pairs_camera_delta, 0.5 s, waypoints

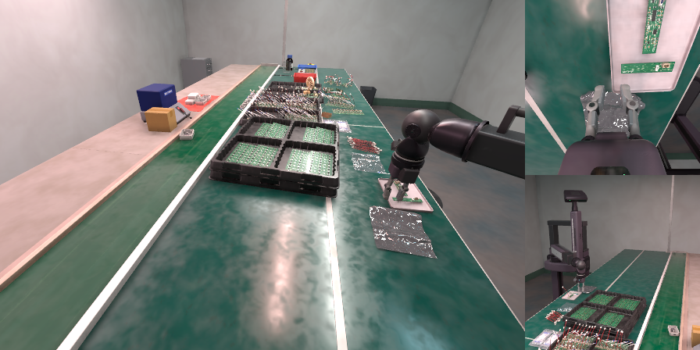R 345 53 665, 0 81 58, 99 8 -11, 22. Camera 420, 2 -85 -52

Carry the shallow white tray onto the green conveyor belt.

position x=+0 y=+12 z=+8 rotation rx=-0.1 ry=-0.1 rz=+0.1
